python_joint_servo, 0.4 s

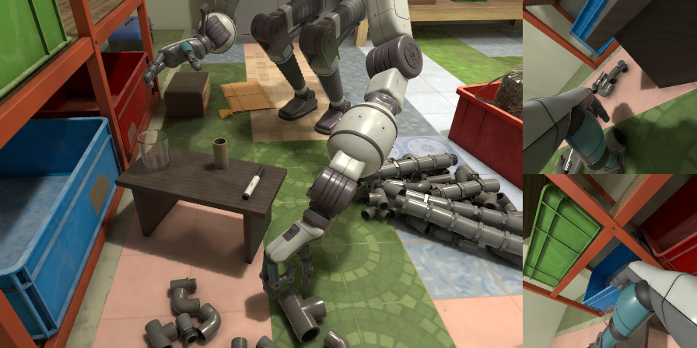R joints 46 26 -37 123 -31 -48 146, 735 -23 412, 68 71 -19, 67 -71 -22, 119, tips 21 -14 152, 30 130 154, 6 130 155. L joints 68 31 -14 53 53 -34 -52, 874 515 62, 13 25 -96, -89 46 0, 44, tips 22 -14 153, 21 -102 155, 9 -54 93. Torso joints 21. Camera 1342 839 783, -62 -54 -58, -66 75 0
right.servo_j([0.806, 0.449, -0.646, 2.145, -0.540, -0.841, 2.540])
right.gripper.move(0.119)
right.move_thumb(0.021, -0.014, 0.152)
right.move_index(0.030, 0.130, 0.154)
right.move_middle(0.006, 0.130, 0.155)
left.servo_j([1.192, 0.538, -0.252, 0.920, 0.924, -0.593, -0.915])
left.gripper.move(0.044)
left.move_thumb(0.022, -0.014, 0.153)
left.move_index(0.021, -0.102, 0.155)
left.move_middle(0.009, -0.054, 0.093)
torso.move(0.021)

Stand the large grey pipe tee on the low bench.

right.servo_j([0.806, 0.449, -0.646, 2.145, -0.540, -0.839, 2.540])
left.servo_j([1.240, 0.507, -0.260, 0.780, 1.020, -0.539, -1.059])
left.gripper.move(0.043)
left.move_thumb(0.022, -0.015, 0.153)
left.move_index(0.021, -0.101, 0.155)
